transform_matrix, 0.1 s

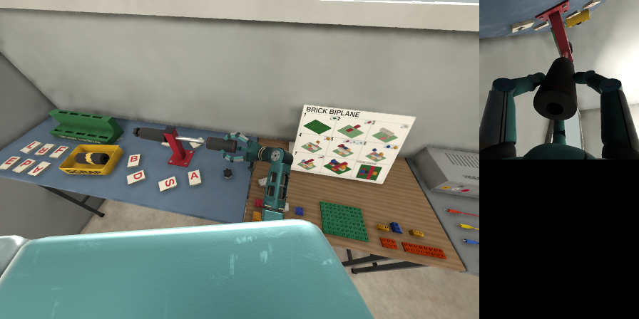R 14 551 146, -92 38 -1, -26 -59 76, 49, tips 0 -34 151, 29 17 152, -27 16 151. Base. Head 86 52. Camera 36 75 653, 4 61 -79, 100 -7 0
matrix: -0.285 -0.258 -0.923 0.014 -0.708 -0.593 0.384 0.551 -0.646 0.763 -0.014 0.146; gripper: 0.049; thumb: 0.000 -0.034 0.151; index: 0.029 0.017 0.152; middle: -0.027 0.016 0.151
base: 0.000 0.000 0.000
head: 1.501 0.907

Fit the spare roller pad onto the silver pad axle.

matrix: -0.285 -0.260 -0.923 -0.003 -0.707 -0.593 0.385 0.555 -0.647 0.763 -0.015 0.147; gripper: 0.034; thumb: 0.000 -0.002 0.136; index: -0.008 -0.010 0.125; middle: 0.006 -0.004 0.132
base: 0.000 0.000 -0.001
head: 1.499 0.907
